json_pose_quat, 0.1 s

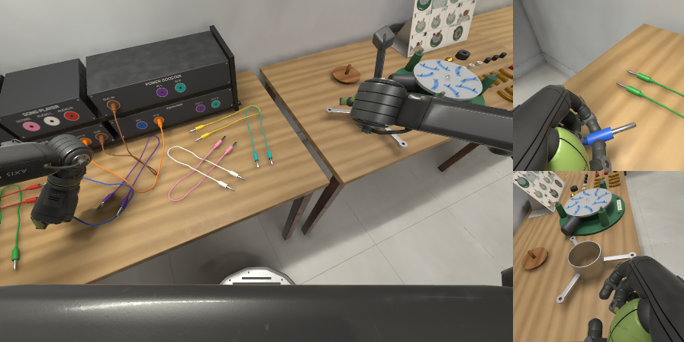R 523 -242 270, 71 23 -67, 17 -97 -17, 14, tips 17 27 106, 17 68 108, 6 44 74, -10 40 66, -22 39 59. L 301 545 80, 11 50 -86, 99 -13 5, 0, tips 17 -36 106, 19 -57 107, 7 -45 61, -10 -44 55, -22 -42 50. Base. Head 0 58. Camera 90 1 640, 52 0 -85, 0 -100 0
{"right": {"position": [0.523, -0.242, 0.270], "rotation": [0.109, -0.912, -0.044, -0.392], "gripper": 0.014, "thumb": [0.017, 0.027, 0.106], "index": [0.017, 0.068, 0.108], "middle": [0.006, 0.044, 0.074], "ring": [-0.010, 0.040, 0.066], "little": [-0.022, 0.039, 0.059]}, "left": {"position": [0.301, 0.545, 0.080], "rotation": [0.157, -0.719, -0.641, -0.218], "gripper": 0.000, "thumb": [0.017, -0.036, 0.106], "index": [0.019, -0.057, 0.107], "middle": [0.007, -0.045, 0.061], "ring": [-0.010, -0.044, 0.055], "little": [-0.022, -0.042, 0.050]}, "base": [0.000, 0.000, 0.000], "head": [0.002, 1.017]}

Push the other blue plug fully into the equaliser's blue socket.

{"right": {"position": [0.523, -0.242, 0.269], "rotation": [0.110, -0.912, -0.043, -0.392], "thumb": [0.017, 0.026, 0.106], "little": [-0.022, 0.040, 0.058]}, "left": {"position": [0.353, 0.511, 0.083], "rotation": [0.122, -0.780, -0.565, -0.238], "thumb": [0.022, -0.061, 0.089], "index": [0.024, -0.034, 0.090], "middle": [0.007, -0.046, 0.062], "little": [-0.021, -0.042, 0.050]}}
